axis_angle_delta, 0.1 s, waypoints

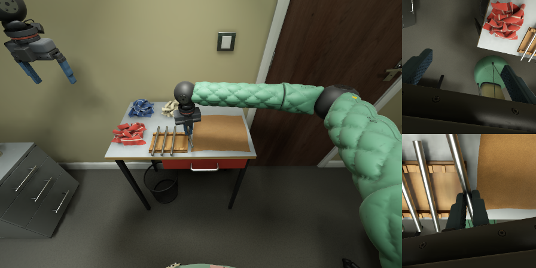R 685 61 866, 0 0 -100, 24 -97 0, 11. L 668 504 1138, 0 0 -100, 0 -100 0, 110. Base. Head 0 46. Camera 144 5 1419, 69 0 -72, 0 -100 0

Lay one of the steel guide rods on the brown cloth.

right position: 0.9 -1.7 0.1; rotation: -0.01 0.00 1.00 8.0; gripper: 0.0
left position: 0.0 0.1 0.0; rotation: 0.32 -0.94 0.15 0.1
base: 0.0 0.0 0.0
head: 0.7 -0.4
